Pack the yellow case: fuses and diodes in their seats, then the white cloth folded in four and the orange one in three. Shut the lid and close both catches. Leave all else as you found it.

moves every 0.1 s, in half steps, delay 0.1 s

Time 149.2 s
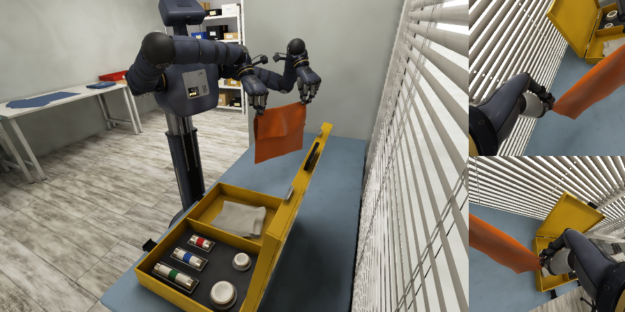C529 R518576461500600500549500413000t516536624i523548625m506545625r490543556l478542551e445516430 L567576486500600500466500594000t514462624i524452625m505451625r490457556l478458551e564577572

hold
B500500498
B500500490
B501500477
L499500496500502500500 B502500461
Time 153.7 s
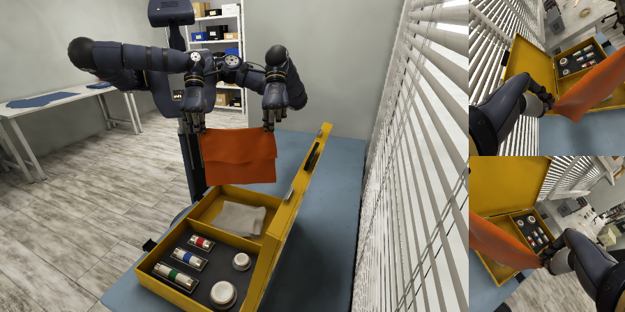C529 R468576427500600499495499400000t516536624i523548625m506545625r490543556l478542551e390516437 L522576421500600499523501597000t513462624i524453625m505451625r490457556l478458551e561577498

R531510503498522501500 L507510426496528501500
R532516505496522500500 L506516427498528501500
R524526506497518499500 L503526443498522501500
R514538503498512501500 L501536463496514501500
R504548500 L500548483
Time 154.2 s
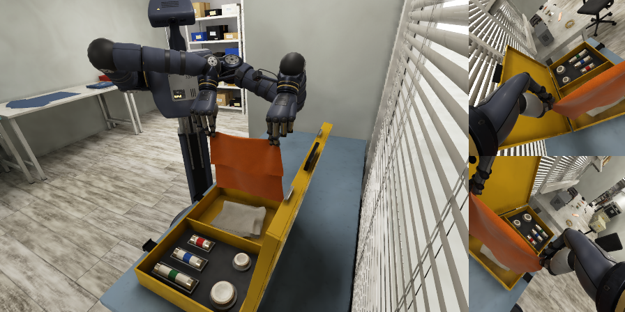C529 R475581428499600497477497403000t516536624i523548625m506545625r490543556l478542551e403517438 L523581403498600498544502590000t513462624i524453625m505451625r490457556l478458551e555576488

R499554498 L499554492
R491558488 L493560488499500498500
R486560475 L486560475
R476562462 L478562461
R470562452 L473562453
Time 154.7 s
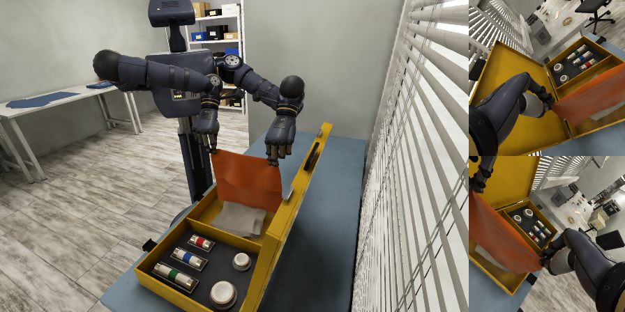C529 R474596424499600497476497403000t516536624i523548625m506545625r490543556l478542551e405525436 L522596398498600497545503589000t513462624i524453625m505451625r490457556l478458551e552583489

R468562446 L469562448
R470562445 L470562445
R470562445 L470562445
R471562447 L471562447
R475562458 L477562458
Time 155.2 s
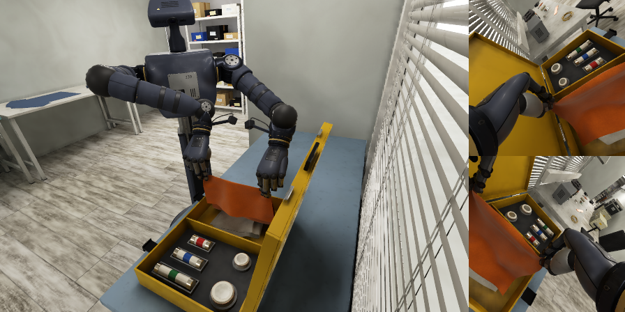C529 R466613410499600497476497403000t516536624i523548625m506545625r490543556l478542551e398534433 L514613384498600498546503589000t513462624i524453625m505451625r490457556l478458551e542587481

R483562474 L485562474
R499560503 L501560502
R515558526 L515560526
R526558545 L526558545
R531558557 L533558556
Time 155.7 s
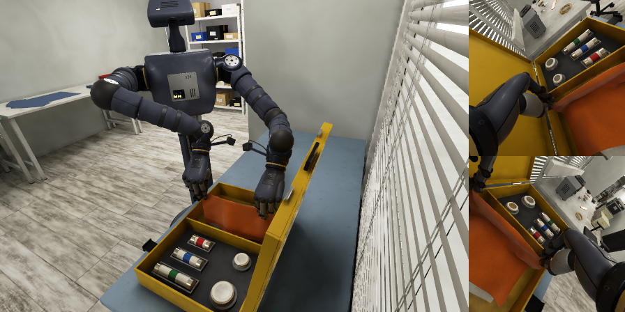C529 R465629408499600497476497403000t516536624i523548625m506545625r490543556l478542551e399544432 L513629383499600497545503589000t513462624i524453625m505451625r490457556l478458551e537592481

R532556558e541550512 L532556558
R530554555e529568512 L528554555
R526548550e518578514 L526548550
R521542543t502528488m498489493e508578516 L523542542t505471487i495513494
R517530532t501520492i499493497m499496496r500499502l501499501e506558515 L519530531t504480492i498505498m500505496r500501502l500501501
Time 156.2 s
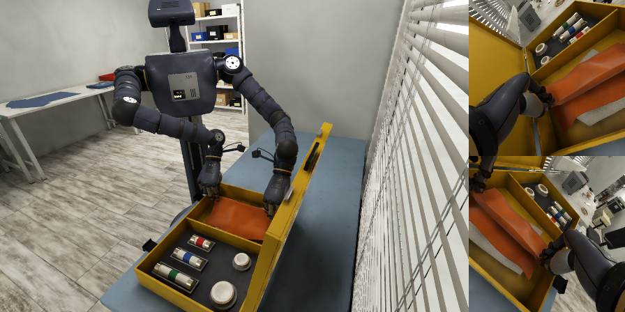C529 R473643423499600497476497403000t516536624i523548625m506545625r490543556l478542551e408560435 L521644397499600497545503589000t513462624i524453625m505451625r490457556l478458551e544600496

R511520523t499503498i501507501m500511500r500499504l501499503e504538511 L511520522t503498498i500492501m501492500r500502505l501502505
R507508512t498492500i501516501m500517500r500497507l501498507e500524506 L506508510t502511500i502482501m501483501r500504507l501502507
Rt498489500i501519500m501518501r500498507e493518503 L502502506t502513500i501480500m500483500r500502507l501501506
R501494502t499489501i500515498m501514501r500499505l500499504 L499492503i499485498m500488500
R499482503t500495501i500507499m500507501e491506499 L499482503t500505500i499494499m500496500r500500502l500500502
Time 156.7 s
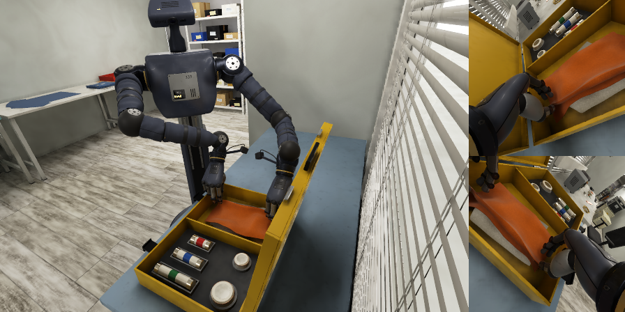C529 R475647427499600497476497403020t515528624i524564626m506563625r490540564l479540558e408570437 L523647401499600497545503589022t515472624i525436626m506434625r490460564l479461558e546601501

R501464502r500500502l500500501e486504497 L501464502t500501500r500500502
R501450502e487494494 L501450504
R501444502t500501500i500499500e492476490 L501442502m500501500
R501446502e500460489 L501446502
R500458500e501464491 L500458500
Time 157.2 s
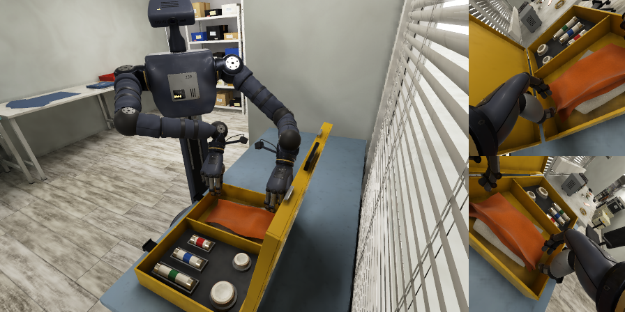C529 R475636427499600497476496403027t515526625i524567625m506568625r490540566l479540559e406569436 L523636402499600497545503589027t515474624i524433625m506432625r490460566l479461559e549598501

R502474499 L500474500
R500488500 L501490502
L500496500
hold
hold
hold
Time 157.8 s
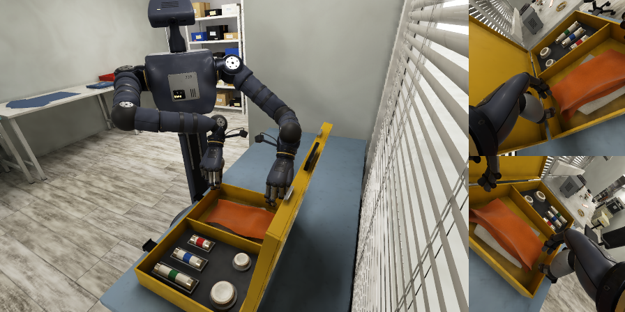C529 R475631428499600497476497403026t515526625i524567625m506568625r490540566l479540559e406563435 L523631402499600497545503589026t515474624i524433625m506433625r490460566l479461559e550597501

R494498491502498499500t500496500i500504500m500504500 L499492498500496500500t500503500i500497500m500497500
R487492479502492499500t500488500i500513500m500512500 L499482496500492500500
R473484459502484499500t500480500i500520500m500519500 L494464491498488501500
R462478442504478500500t500475500i500524500m500524500 L493448488498482501500
R451474425507472502500t501477499i500522500m500525499 L492434486498476501500
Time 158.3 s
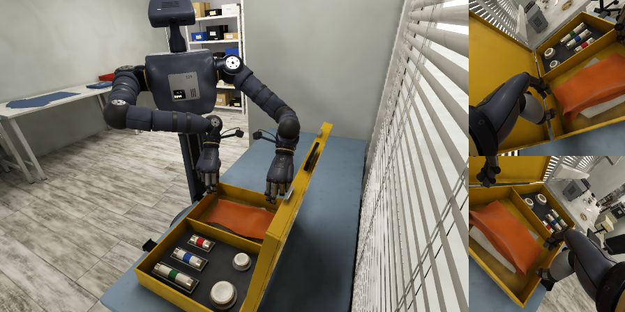C529 R472629421499600498484498401058t515511625i524584625m506584626r490540566l479540559e401561433 L523626401498600496539504592032t515477624i524430625m506430625r490460566l479461559e550596500

R447470415507468502500t500481498i500515500m500519500 L492428484498472501500
R444468412506466500500t500489498 L492422484498472501500
R444468412508466499500i500504499m500503500 L492422484497472499500
R444468412509468501500 L492422484497470499500
R446468412507466502500 L491424482498470501500
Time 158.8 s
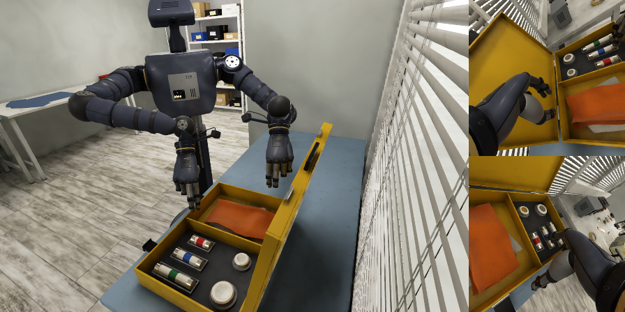C529 R458621399498600505514505401096t515488623i524604625m506606626r490540566l479540559e379552430 L521606396500600494515506599032t515477624i524430625m506430625r490460566l479461559e549591493

R446468412506466500500 L491424482498472501500
R446468412506466500500 L492424484498472501500
R446470418504468500500 L493426483498472501500
R447476426501468497500 L495430483497474499500
R450488444495472493500 L498438479497476499500
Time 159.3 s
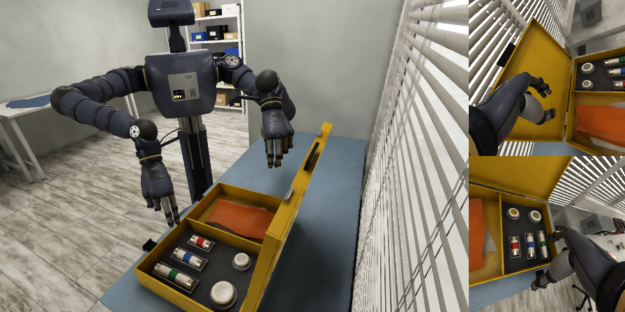C529 R444613376495599510542511410096t515488623i524605624m506606626r490540566l479540559e366547432 L519586391500600492488508599032t515477624i524430625m506430625r490460566l479461559e545584482

R455502466489476489500 L499444477496478501500
R461516489484480482500 L505454474496482501500
R466526507480484478500 L509460473494484502500
R468532517477486475500 L511464472494484502500
R469532519477486475500 L511464472494484502500
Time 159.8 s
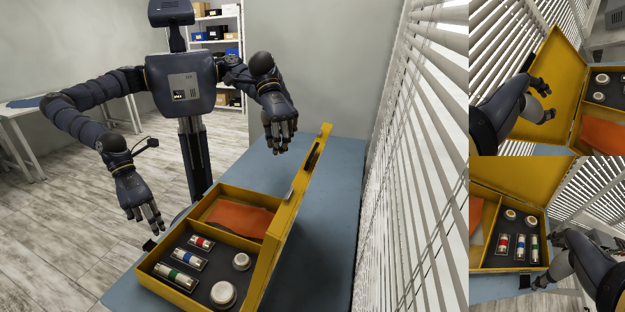C529 R433616371508600497560493420096t515488623i524605624m506606625r490540566l479540559e353552436 L520573385501599488470512595032t515477624i524430625m506430625r490460566l479461559e540576473

R466532518477486475500 L510466470494484502500e488470481
R468532517477486475500 L510466470494484502500
R468532517476486473500 L510466470494486502500
R468534517476486473500 L510466470493486503500
R467534515477486475500 L511466472493484503500
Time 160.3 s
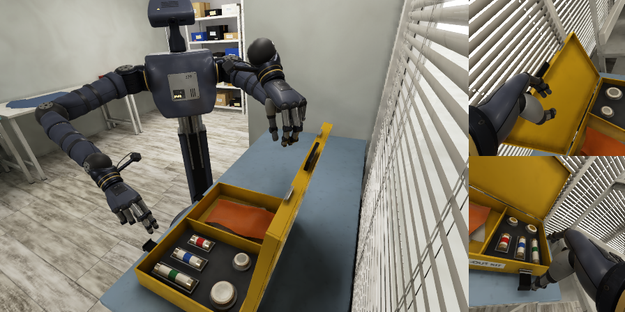C529 R426624374533592479564462433096t515488623i524605624m506606625r490540566l479540559e336562446 L523564376500599484457515589032t515477624i524430625m506430625r490460566l479461559e536568468

R467534515477486475500e479522523 L511466472494484502500
R467532515477486475500e485530521 L512464471494484502500
R468536517477486475500e492534518 L510466470494484502500
R469534514477486475500 L508466471494484502500
R469534514477486475500 L510466470494486502500
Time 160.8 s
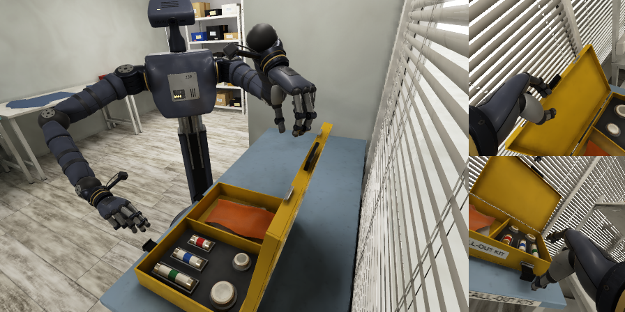C529 R418632378556576466559435452096t515488623i524605624m506606625r490540566l479540559e331569452 L526555368500598479444518581032t515477624i524430625m506430625r490460566l479461559e531559463

R473532513480488478500 L522472468494488500500
R478526511484490481500 L532480466494488500500
R488516507489492487500 L543490466496492501500
R493510505493496492500 L548498468498496501500
R497504503 L542502477
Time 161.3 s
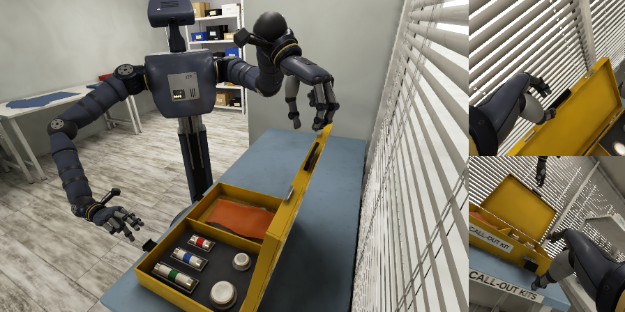C529 R412638380571560462551420469096t515488623i524605624m506606625r490540566l479540559e334578454 L534549359501597476436520574032t515477624i524430625m506430625r490460566l479461559e526550459

L531502486
L514502492
L504500499
hold
hold
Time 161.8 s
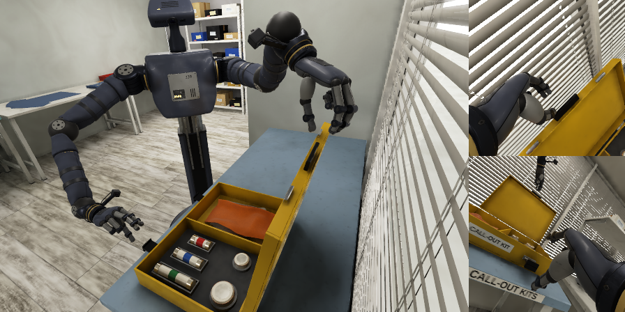C529 R412639381571559462550419469096t515488623i524605624m506606625r490540566l479540559e335579454 L539550357501597475436520574032t515477624i524430625m506430625r490460566l479461559e525546459

hold
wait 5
L498512501
L494526502
L491544506
L490554506
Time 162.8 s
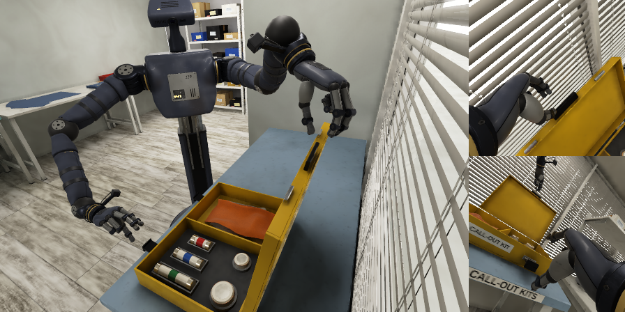C529 R412639381571559462550419469096t515488623i524605624m506606625r490540566l479540559e335579454 L538552357502597475436520574032t515477624i524430625m506430625r490460566l479461559e525548459

L490548506
L490534506
L482516509
L472502515
L458492523500502500500
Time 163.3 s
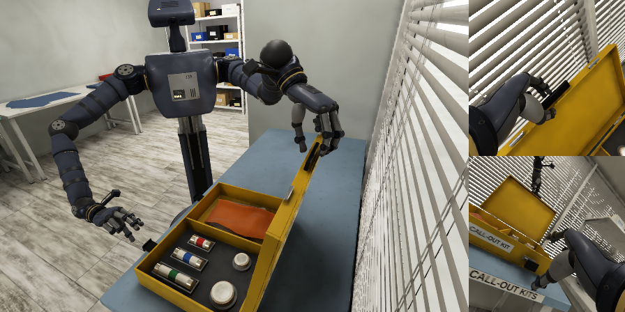C529 R412639380571559462550419469096t515488623i524605624m506606625r490540566l479540559e334579454 L535563359502597475436520574032t515477624i524430625m506430625r490460566l479461559e527558461

L445490530499504503500i500502500e506516504
L435492536501506502500
L428494541500506500500i500503500
L421498544498504501500
L417506546497504499500i500503500
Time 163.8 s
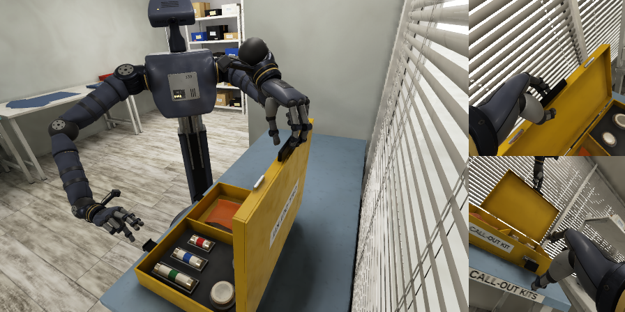C529 R412639380571559462550419469096t515488623i524605624m506606625r490540566l479540559e335579454 L520561367500597474438521576033t515477624i524428626m506430625r490460566l479461559e528563462

L415512546493506494500i500503500
L412516545488506492500
L414522543486506491500e488538507
L412526539485506489500e486536508
L416532537483506490500e481538507
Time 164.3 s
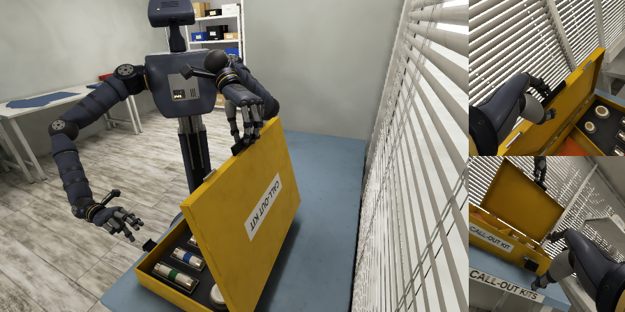C529 R412639381571559462550419469096t515488623i524605624m506606625r490540566l479540559e335579454 L498564378504594465443531576032t515477624i524431626m506430625r490460566l479461559e525574463

L418538537481506490500t500502500i500497499m500497500e480542510
L425546538480506488500i500496500
L429550539482506488500
L433558537483506490500
L437562536483506490500t500502500i500497500m500498500
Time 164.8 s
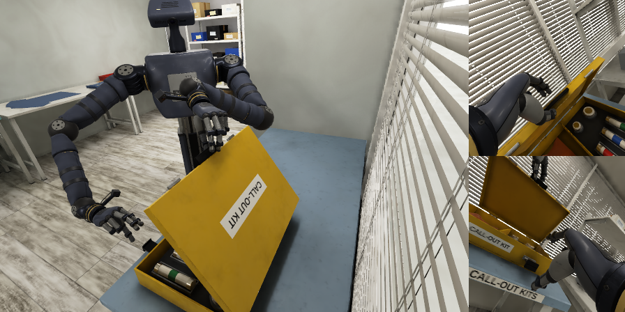C529 R412639381571559462550419469096t515488623i524605624m506606625r490540566l479540559e334579454 L477574388512585449451550572037t515480624i524428625m506427625r490460566l479461559e520585467

L440566534483506490500e487538520
L446568532481506490500t500504500i500496500m500496500e487536520
L451572528481506490500t499504500i500497500e488538524
L455576526481506490500t499504500i500496500m500496500e486538525
L460578524481504490500t499504500i500496500m500497500e486534525
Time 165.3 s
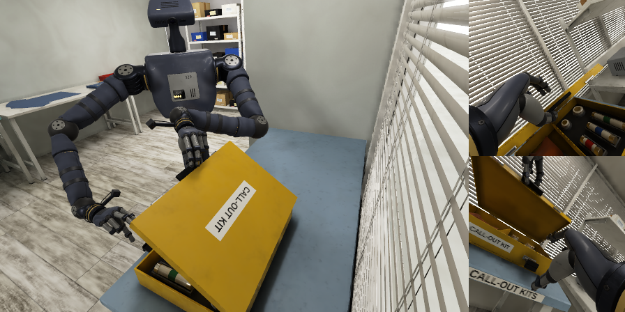C529 R412639381571559462550419469096t515488623i524605624m506606625r490540566l479540559e334579454 L461592396517574435461566564047t516485624i524423625m506423625r490460566l479461559e516596472

L464580523483506490500t499504500i500496500m500496500e486534525
L467582520484506491500i500497500e486532525
L472584517482506492500t499503500i500496500m500495500e484530524
L479582517482506492500e485526523
L484576513484506491500t499502500i500495500m500495500e484522519
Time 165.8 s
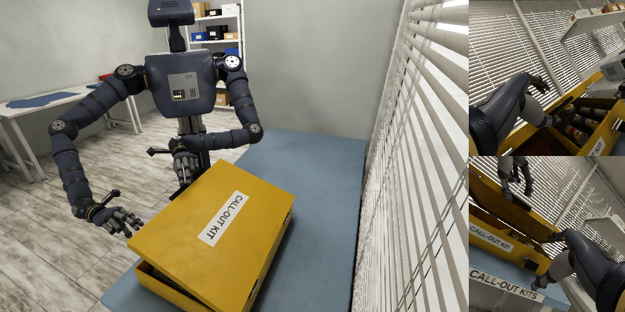C529 R412639381571559462550419469096t515488623i524605624m506606625r490540566l479540559e335579454 L452613401519560422470579554061t515493624i524418625m507418625r490460566l479461559e511605479

L488562509486504492500e484518515
L493550505490504495500e487514511
L497538503492504497500t499498500
L499526503t499496500
L501516502497500499500
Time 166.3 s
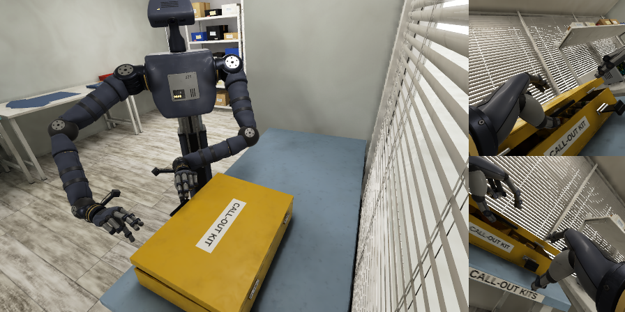C529 R412639380571559462550419469096t515488623i524605624m506606625r490540566l479540559e335579454 L448628403519549415477586545070t515498624i524413625m507413625r490460566l479461559e508609483

L501512502t498495500
L501510502499500498500t498495500
L500508500t498494500
L500510500500502500500
L503510501
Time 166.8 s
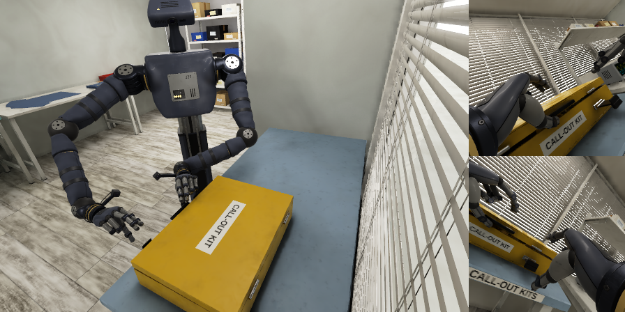C529 R412639380571559462550419469096t515488623i524605624m506606625r490540566l479540559e335579454 L448632403520548414478587543067t515495624i524413625m507413625r490460566l479461559e506610484

L503510501499500498500t499495500
L500508500497500499500
L496508501
L493508505t499500500i500497500m500497500
L479506513500502500500t500502501
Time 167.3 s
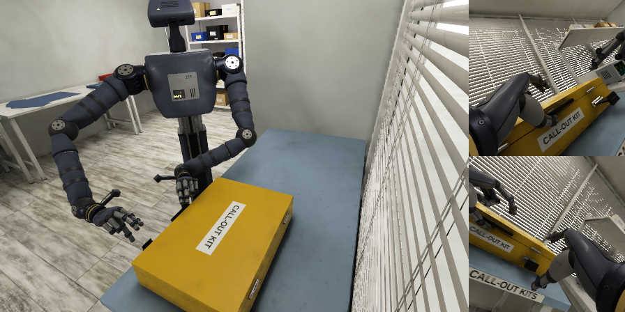C529 R412639380571559462550419469096t515488623i524605624m506606625r490540566l479540559e335579454 L448634403519546414478588542064t514492624i524413625m507413625r490460566l479461559e505611484

L467506520t501505500
L458506529t501506500i500497500m500497500
L462506541t501506500i500497500m500497500e471510509
L480508557501498497500t501506500i500496500m500496500e489512515
L501514568i500497500m500497500
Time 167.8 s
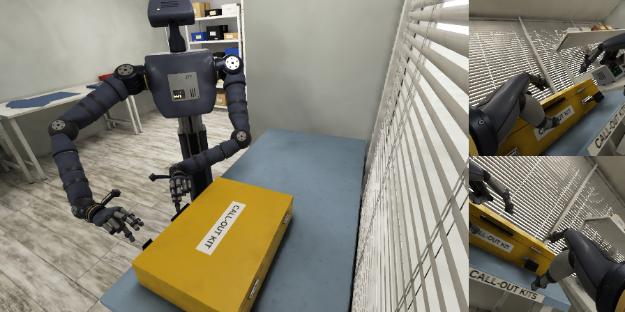C529 R412639380571559462550419469096t515488623i524605624m506606625r490540566l479540559e335579454 L440636409519546413478588542075t515498624i524408626m507408625r490460566l479461559e499613486

L515516576501496497500t500504500i500496500m500496500e518530547
L519514574t500504500i500496500m500496500e520536563
L516508556t500504500i500495500m500495500e516530556
L509504535500498500500e510518537
L506502515
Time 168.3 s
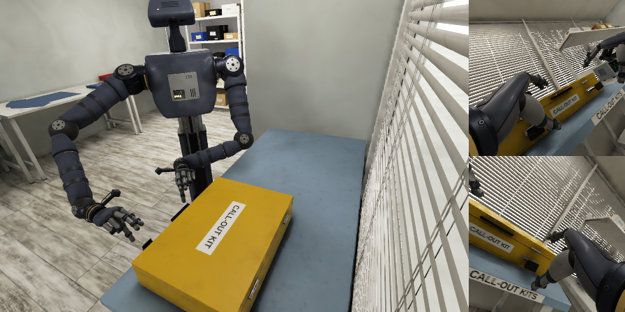C529 R412639381571559462550419469096t515488623i524605624m506606625r490540566l479540559e335579454 L442639427521547414479588543088t515505624i524401626m507402625r490460566l479461559e503620498

hold
hold
hold
hold
hold
hold
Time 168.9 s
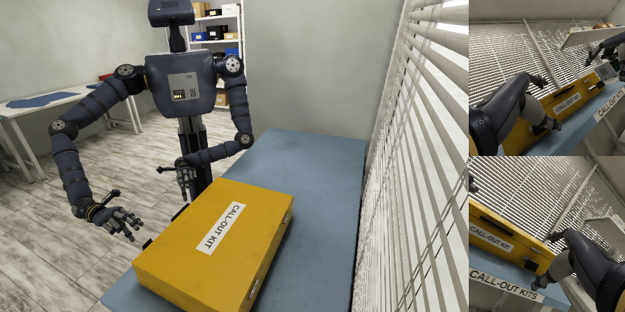C529 R412639380571559462550419469096t515488623i524605624m506606625r490540566l479540559e334579454 L443640429522547414479588543091t515506624i524400626m507400625r490460566l479461559e503621500

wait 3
R512506493 L506504504t500503500i500498500m500498500
R526514485 L516508509t500506499i500494499m500493500
R544522476 L534514510
R555524472 L546516508t500503499
R555516472 L547510499
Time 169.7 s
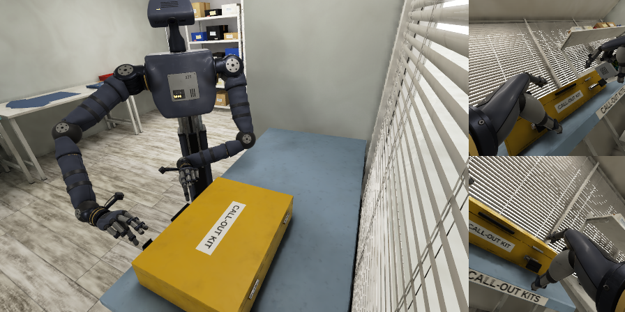C529 R417641378572559462550419469096t515488623i524605624m506606625r490540566l479540559e340582451 L446641431522547414479588543096t515511623i524396625m507394625r490460566l479461559e507621501

R546504475 L541502488
R529486482 L527486487
R515472490 L516472492
R512460493 L514462492
R518456491t499506502 L520458490t497495502e523486487
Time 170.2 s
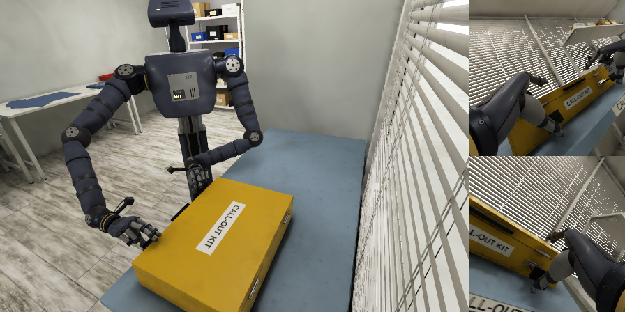C529 R427641372571559462550419469096t516483621i524605624m506606625r490540566l479540559e348584448 L454640429522547415479588543096t518517621i524396625m507393625r490460566l479461559e515620502

R523460489t499507502 L525464488t496494502e526484485
R525470488t500505502 L526470485
R514480492 L515480490
R497486503 L496486501
R468488517t500499500 L471488518t501501500
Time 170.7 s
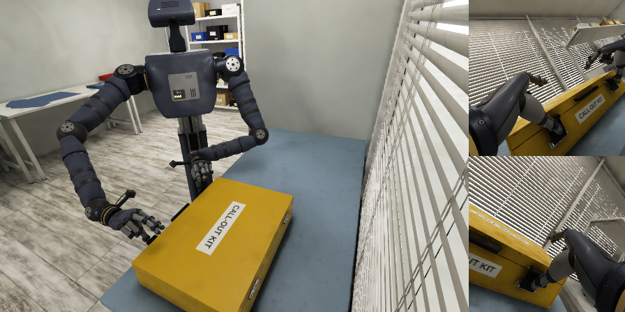C529 R432632370571559462550419469096t515490624i524605624m506606625r490540566l479540559e347580446 L460631427522547415478588543096t514511623i524396625m507393625r490460566l479461559e520617500

R445484528 L447484529
R431474538t500498500 L431474538t501502499e441526519
R430464540 L427464539e436530534
R446466532 L444466533e446526536
R465476520t500499500 L465476520e464516523
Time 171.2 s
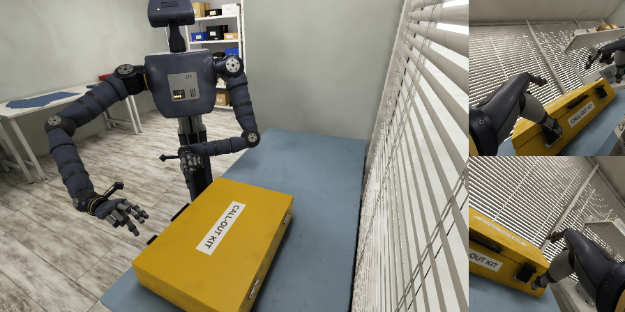C529 R418627377571559462550419469096t515489623i524605624m506606625r490540566l479540559e333574453 L446626434522547415479588543096t515513623i524396625m507393625r490460566l479461559e509622504

R485490510 L484488508
R496498501 L496496501500500500500
hold
hold
hold
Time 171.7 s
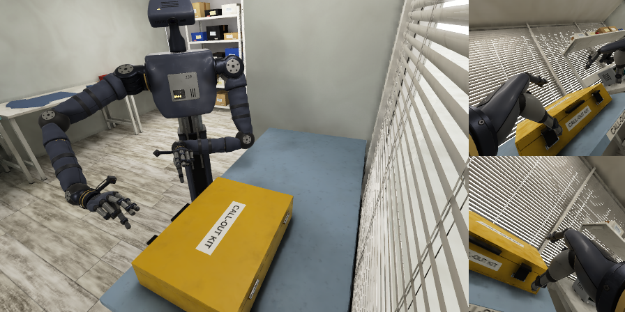C529 R413623380571559462550419469096t515488623i524605624m506606625r490540566l479540559e328571456 L441622437522547415479588543096t515513622i524396625m507393625r490460566l479461559e504624507

hold
hold
hold
hold
hold
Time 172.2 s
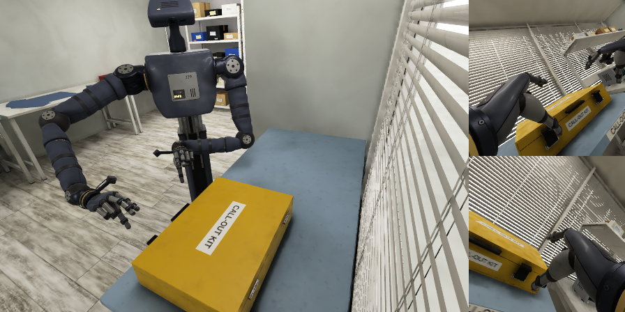C529 R413623380571559462550419469096t515488623i524605624m506606625r490540566l479540559e328571455 L441622437522547415479588543096t515513622i524396625m507393625r490460566l479461559e504624507

hold
hold
hold
hold
hold
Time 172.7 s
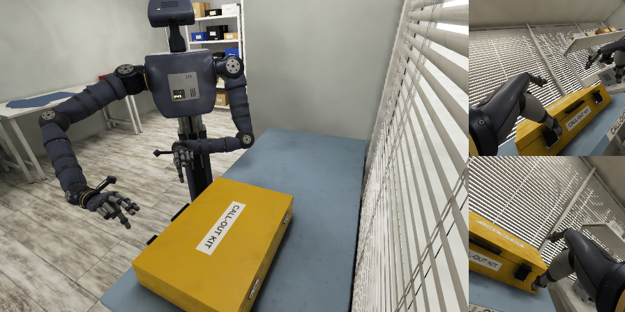C529 R413623380571559462550419469096t515488623i524605624m506606625r490540566l479540559e328571455 L441622437522547415479588543096t515513622i524396625m507393625r490460566l479461559e504624507

done
